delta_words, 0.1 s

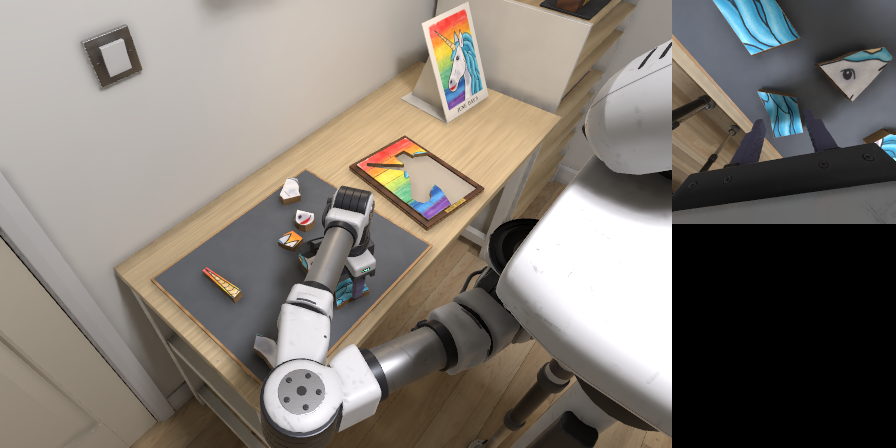R 29 791 549, 0 100 0, -48 0 88, 54. Base. Camera 842, 0 74 67, 100 0 0

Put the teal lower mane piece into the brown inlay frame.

R down 6 B500500500
